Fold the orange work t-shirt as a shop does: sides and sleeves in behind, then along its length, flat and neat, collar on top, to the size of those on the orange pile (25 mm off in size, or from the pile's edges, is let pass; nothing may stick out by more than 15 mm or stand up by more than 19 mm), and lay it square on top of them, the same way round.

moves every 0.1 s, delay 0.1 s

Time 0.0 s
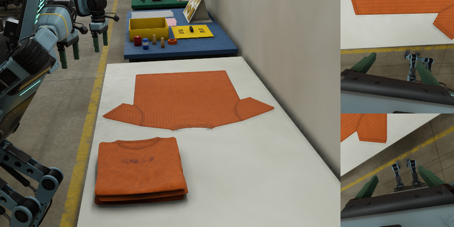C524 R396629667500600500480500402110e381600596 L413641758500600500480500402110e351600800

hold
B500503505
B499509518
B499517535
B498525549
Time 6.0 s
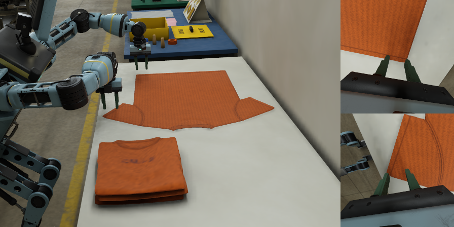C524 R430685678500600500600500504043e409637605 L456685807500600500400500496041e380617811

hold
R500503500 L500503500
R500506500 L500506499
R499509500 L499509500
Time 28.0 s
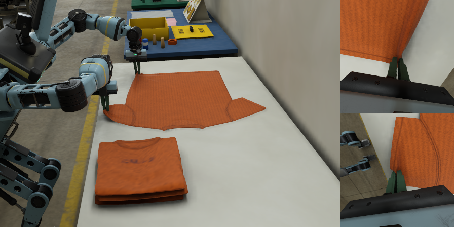C524 R424687678500600500600500504003e409638603 L449691806500600500400500496005e375617817

R487493499 L486497499
R486493498 L485498499
R484494498 L483498499
R483493499 L482498499e486494506
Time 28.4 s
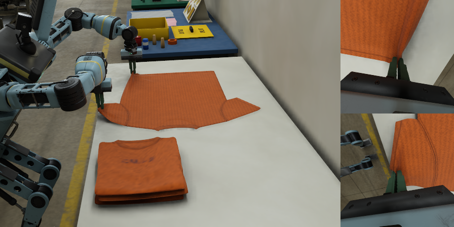C524 R419684677500600500600500504003e408637602 L443690806501600500400501496005e369616820

R482493499 L482498499e486495506
R482494499 L481498499e484498508
R481495499 L480498499e484501509
R480494498 L480498499e483502509
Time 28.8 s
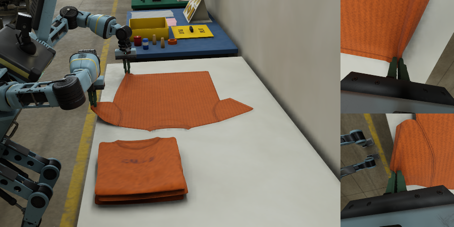C524 R411681677500600500600500504003e408635601 L435689806501600500400501496005e362615824

R480494498 L479499499
R480495498e499492499 L479499499
R479496499 L479499499
R479497499500500501500 L479499499501500501500
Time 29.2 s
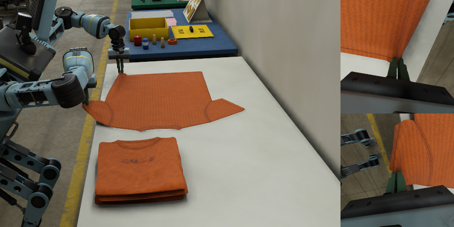C524 R403679677501600500600499504003e407632600 L426688805501600500400501496005e354616828

R479497499 L479499499
R479497498 L479500499
R479497498 L480500499
R480498498 L481500499
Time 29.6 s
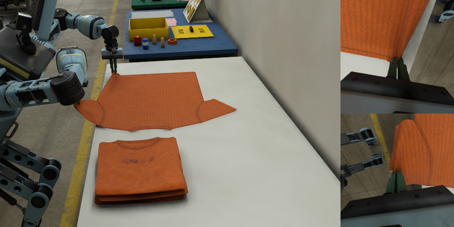C524 R393678676500600500600500504003e407630601 L417688805500600500400500496005e346619832

R481499498 L481500499
R482499499 L482499499
R483499499 L483500499
R484499499e499491503 L484500499
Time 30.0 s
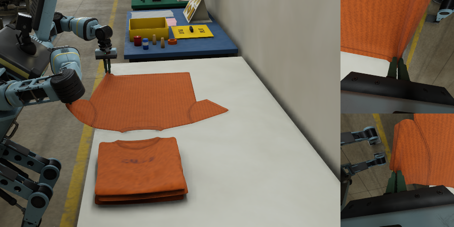C524 R385677676500600500600500504003e407629602 L409688805500600500400500496005e339624836

R485500499e499492505 L485500500
R487500499 L487500500
R493500499 L493500500
R498500499 L498500500
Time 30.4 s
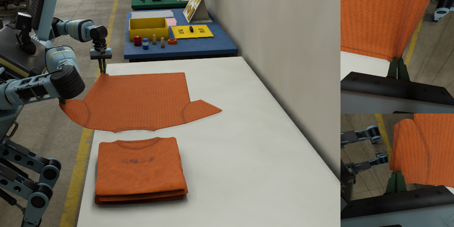C524 R379677676500600500600500504003e407626604 L403688805500600500400500496005e334631838

hold
hold
hold
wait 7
R503495500 L501499500
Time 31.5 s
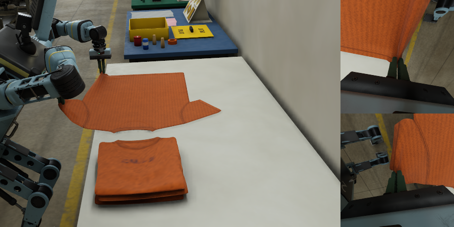C524 R378677676500600500600500504003e407626604 L402688805500600500400500496005e333631838

R506490500500500501500 L502497500500500501500
R507488501 L503496500500500502500
R509488501499500501500 L503495500500500503500
R510487501499500501500 L503495500500500503500
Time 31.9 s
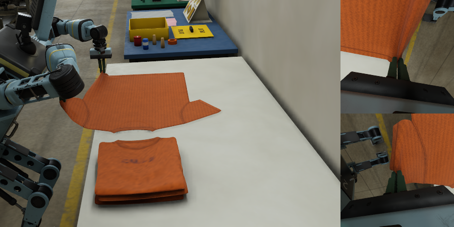C524 R380673676499600500600501504003e406625603 L403687805498600500400498496005e335629838

R511486501500500502500 L504495500500500503500
R512485500 L505495500499500503500
R513485500500500501500 L504496500499500503500
R514486501499500501500 L505496500500500503500
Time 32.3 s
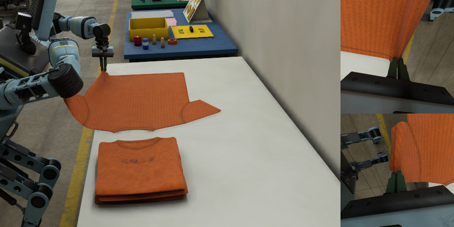C524 R385667676497600500600503504003e405624602 L405685804494600500400494496005e338623836

R515486501500500502500 L505496500500500504500
R517487501500500502500 L506496500500500504500
R518487501 L506496500500500504500
R519488501499500502500 L506497500500500504500
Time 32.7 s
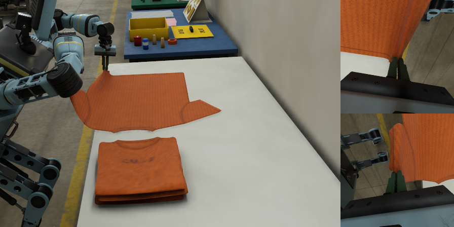C524 R392661676494600500600506504003e405623602 L407683805488599500401488496005e342618833

R520488501500500502500 L507497500499500504500
R522489502500500503500e500498501 L507497500499500504500
R524489502500500503500e500496504 L507498501500500505500
R526489502499500503500e498490504 L507498501500500505500
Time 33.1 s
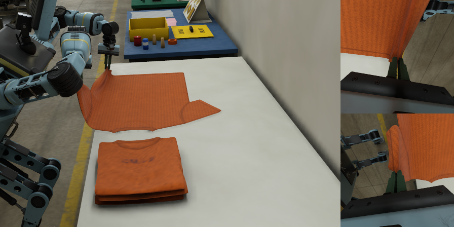C524 R400656676490600500599510504003e405623603 L410682804482598499402482496005e348614830

R527490502499500502500e497487505 L508498500499500505500
R527491502500500502500e500494507 L508498500499500505500
R528493502500500503500e502498509 L508499501500500505500
R528496502500500503500e502496511 L509499501500500506500
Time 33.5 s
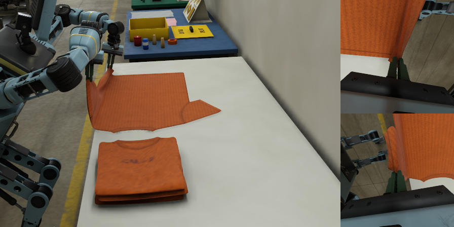C524 R412652677486599499599514504003e405619605 L413681805475597499403475496005e355612826

R527499502500500502500e500492510 L509500500500500506500
R528502502500500502500e501496510 L508501500500500505500
R528505503 L508502500499500505500
R529508503500500502500 L508503501499500505500
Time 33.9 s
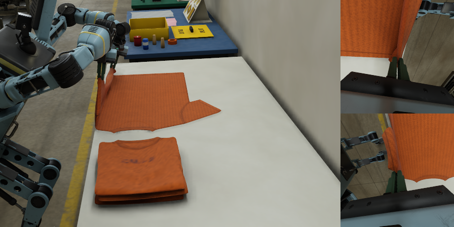C524 R424651677481598499598519504003e406617609 L417681805466594499406466496005e362611822

R529510502499500502500 L508504501500500505500
R527512501499500502500e502500513 L508504501500500505500
R526513502e501496514 L508504500500500505500
R524512502500500501500 L506505500500500505500
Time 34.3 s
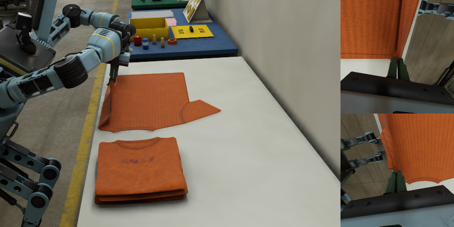C524 R436655678478597499597522504003e408620616 L420682805459591498409459496005e369612818

R522513502500500502500 L505505500500500505500
R520514501 L505504500499500504500
R518515501 L505504500499500503500
R516515501 L504504501500500503500
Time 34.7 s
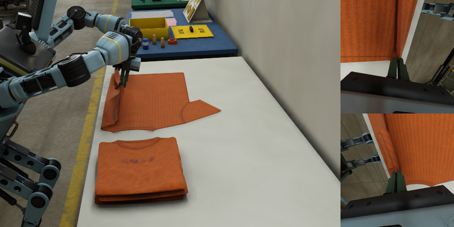C524 R446661678475597499597525504003e410622622 L423684805453588498412453496005e375614814

R516516501 L503504500500500503500
R515517501 L503503500500500503500
R513518501 L503503500500500503500
R512518501 L503503500500500503500
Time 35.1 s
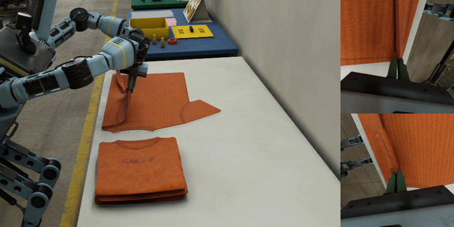C524 R453668679476597499597525504003e411627626 L424685805449586498414449496005e379616812

R511518501 L503504500500500502500
R510518501 L502504501500500502500
R509517501e500506506 L502503500500500502500
R508516501 L501503500500500502500
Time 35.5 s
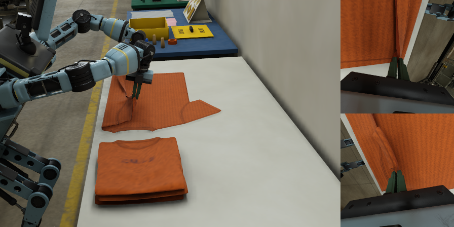C524 R457675679476597499597524504003e413631630 L426687805446584498416446496005e382617810

R507515500 L501503500500500502500
R505515500 L501502500500500502500
R505513500 L501502500
R503508501
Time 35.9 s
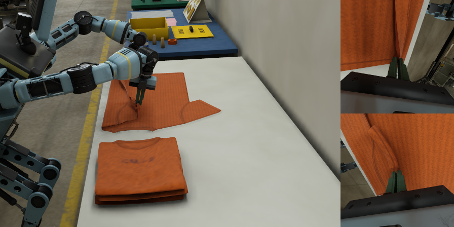C524 R460682679476597499597524504003e413634632 L426688805443582498418443496005e384619809

hold
hold
hold
hold
hold
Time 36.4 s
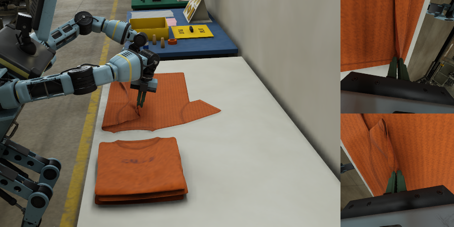C524 R461684679476597499597524504003e413635633 L426688805443582498418443496005e384619808

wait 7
R500503500 L500501500499500501500
R500505500 L500501500499500502500
R500508500 L501502500500500503500
R500509499 L501501500500500503500
R500508499 L500501500500501503500
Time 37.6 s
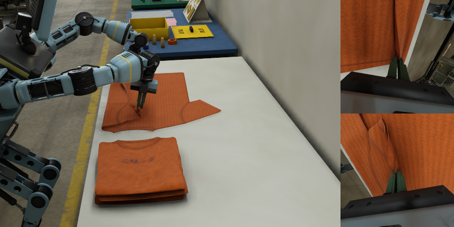C524 R461686679476597499597524504003e413636633 L426689805441581497419441496005e385620808

R500506500500500500510 L500501500500500502508
L500501500500500501500
hold
R500500500
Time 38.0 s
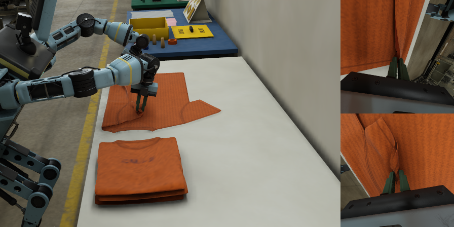C524 R461689679476597499597524504013e414638633 L426689805439579497421439496005e387622806

hold
hold
hold
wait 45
R504500500500500498503 L506500501500500499504
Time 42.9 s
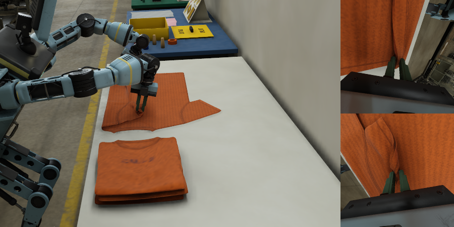C524 R461689679476597499597524504013e414638633 L426689805439579497421439497013e387622806

R508500501500500496505 L512500501500500499508
R510500501500500495500 L516500501500500498500
R511500501501500494505 L518499501500500497505
R513500501501500494500 L518498501501500495500
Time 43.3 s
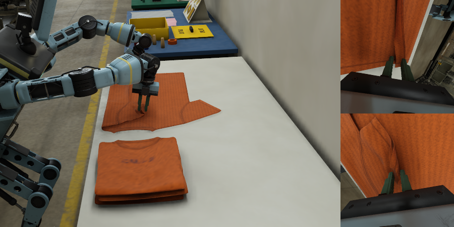C524 R464689679481598499598519504023e414638633 L432689806441580497420441496026e390624804

R514499501501500493505 L518498501501500493506e502505498
R515498501500500492500 L517497501501500491500
R515496501500500492506 L516495502500500490505
R515494501501500491500 L516492501500500489500
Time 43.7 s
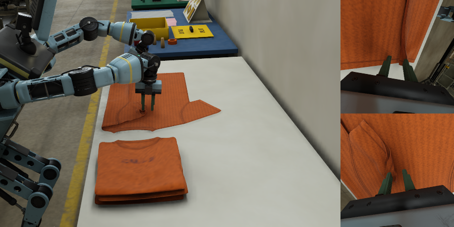C524 R471688679492600499600508504034e413637633 L439688806450586498414450496037e392626802

R514492501501500491503e499491497 L515491501501500489500
R512491501501500493500 L514490501501500490500
R509490501500500495500 L513488501501500490503
R508487501500500496500 L512487501501500490500
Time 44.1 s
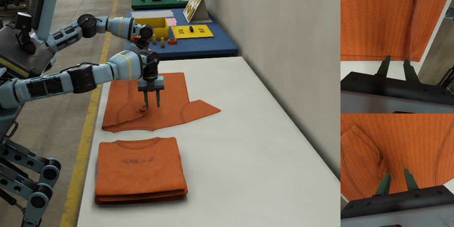C524 R476685680503600500600497504037e413634633 L446684806464593499407464496040e390622803

R507484501500500497504 L511486500501500490500e492496509
R505483500500500498500 L509486501500500492500
R504483501 L508487501500500493500
R503484500500500498500 L507487500501500493500
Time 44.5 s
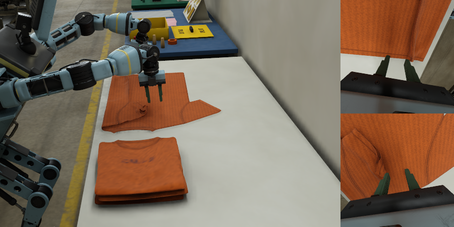C524 R479678680507600500600493504041e413631635 L450678806476597499403476496040e387620806

R502488500 L504489500500500495503
R501493500 L502494500500500497500
hold
R500500500
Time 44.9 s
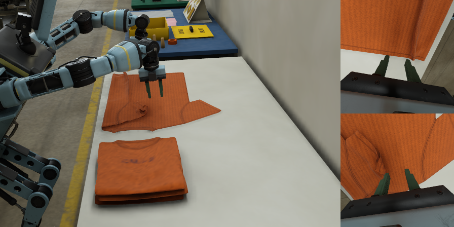C524 R479674680508600500600492504041e412629637 L452674806483599499402483496043e384617807

L500500500
hold
hold
R493500499500500501500 L493500500
R486500498500500502500 L485500500
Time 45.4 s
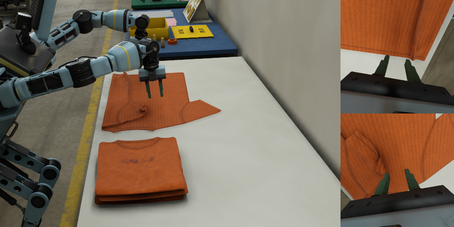C524 R479674680508600500600492504041e412629637 L452674806483598500402483496043e384617807

R480499497500500503500e500494481 L479499500500500501500
R477500497500500504500e498494479 L476499499
R474501497500500505500 L474500499500499501500
R473502497500500505500 L472501500500499502500
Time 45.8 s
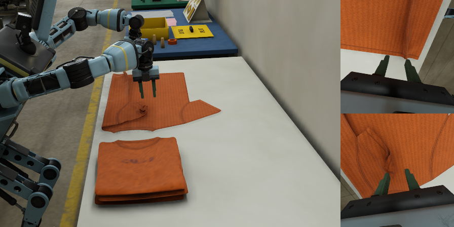C524 R470674679504600500600496504041e412627629 L442675806482598500402482496043e377615813

R472501497500500505500 L471500500
R470503497500500506500 L470501500500500502500
R468507498499500507500e498499485 L468504499499500502500
R469511498499500508500 L467509499499500503500
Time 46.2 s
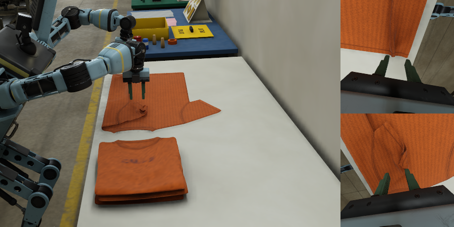C524 R458675678496600500600504504041e411627620 L430675806480598500402480495043e367614821

R474514498500500508500 L472514500
R481517498500500507500 L479517500500500503500
R490519499499500505500 L488519500
R496521500499500504500 L496520500500500502500
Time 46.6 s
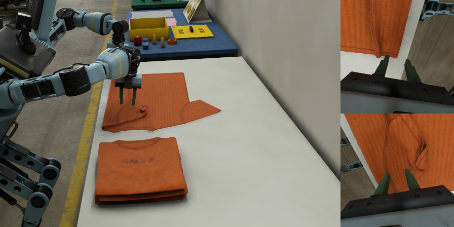C524 R448681678486599500599514504041e411629615 L419681806476597499403476495043e358617827

R499520500500500503500 L499520500500500502500
R500517500 L501518500
R503510500 L503511500
R507503501 L505503500
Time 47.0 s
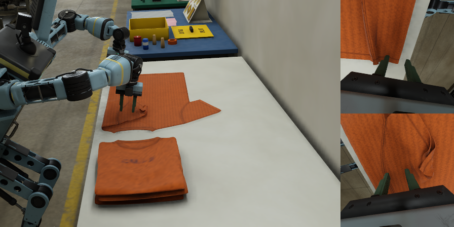C524 R447689678483599499598517504041e412634616 L418689806474597499403474495043e360620827

R509500501 L507500500
R510500501500500499500 L509500501
R512501501 L510501501
R513501501500500499500e501499509 L510501500
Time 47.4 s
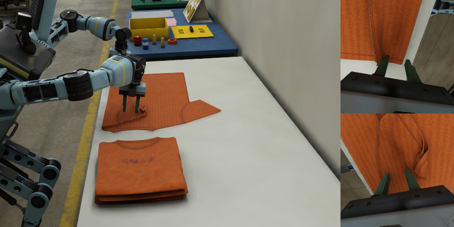C524 R451689678484599499599516504041e412635618 L422690807474597499403474495043e362619826

R513501501500500499500e501497510 L511501500
R514500501500500498500 L511500501
R516500501500500498500 L512500501
R517501501500500497500 L513500501
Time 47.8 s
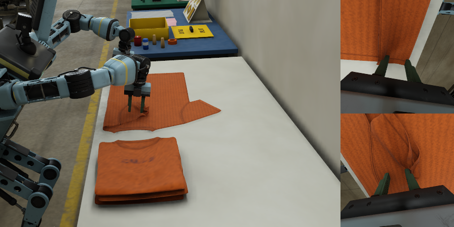C524 R457690678485599499599515504041e413635622 L426690807474597499403474495043e366619823

R518501501500500496500 L514501501
R518502502501500496500 L514501501500500499500
R519502502501500495500 L515500501
R519502501500500495500 L515500501500500498500
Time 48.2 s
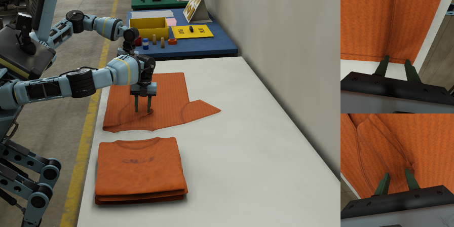C524 R465690678490600500599510504041e413636626 L432690807475597499403475495043e371619820

R519502501500500495500 L515501501
R518502501500500495500 L514501501500500498500
R515501502500500495500 L512499500500500497500
R513499501500500495500 L511498500500500496500
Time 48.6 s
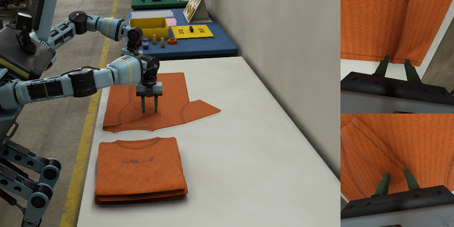C524 R473691679497600500600503504041e414637631 L438690807477597499403477496043e376620817

R511496501501500496500 L510496500500500496500
R510493500501500496500 L509494500500500495500
R509490501500500496500 L508492500501500495500
R508488501500500497500 L506491501501500496500
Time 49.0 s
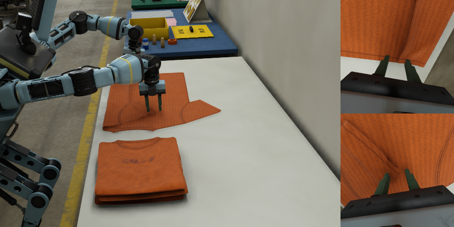C524 R478689679503600500600497504041e414637633 L443688807484599499401484496043e376620816

R506487501500500497500 L506490500500500496500
R505488500 L505490500500500496500
R504489500500500498500 L504491500500500497500
R503491501500500498500e498493501 L503493500500500498500
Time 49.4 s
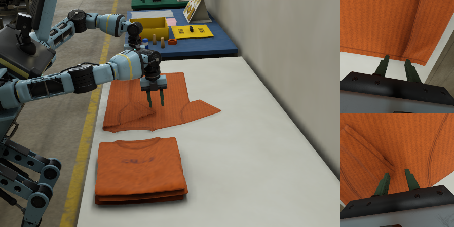C524 R480684679507600500600493504041e413635635 L445684807490599500401490496043e375618817

R503494500e498493502 L502496500
L501498499500500499500
hold
hold
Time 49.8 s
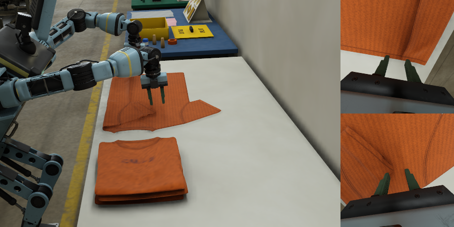C524 R481682679509600500600491504041e413632636 L446682807491600499400491496043e375617817

hold
B506502500
B518505500
B531509499
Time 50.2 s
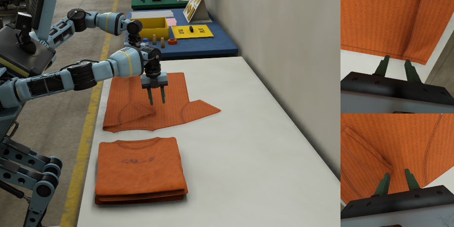C524 R482681680509600500600491504041e413633637 L447682807492600500400492496043e375617817

B542512499
L502502501 B550515499
R500500500 B556516499
B560517499
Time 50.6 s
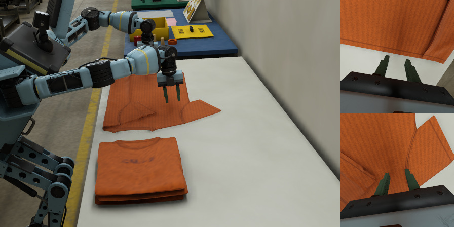C524 R501682685509600500600491504041e430633642 L466682814492600499400492496043e392617822

B561518499
B559518499
B554516499
B547514500
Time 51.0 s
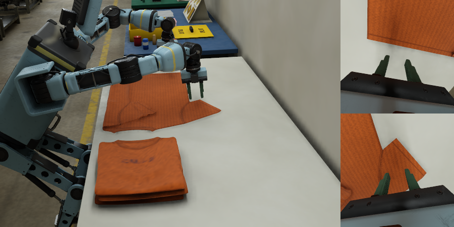C524 R527682694508600500600492504041e455632650 L492683822491600499400491496043e418617831

B538511500
B527508499
B514504499
hold
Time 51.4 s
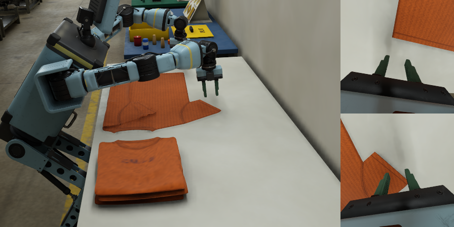C524 R542682699508600500600492503041e472632656 L508683827491600499400491496043e435617836

hold
hold
hold
hold
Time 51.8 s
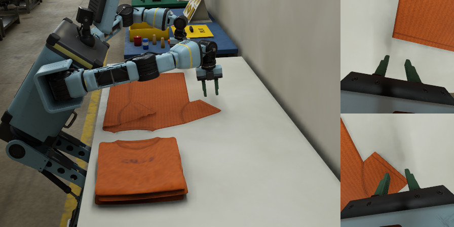C524 R541682698509600500600491504041e473632656 L507682827491600499400491496043e436617837

hold
hold
R502500494 L500500494500500499497
R503500488500500501497 L501500488
R504501484500500502500 L501500483500500498500
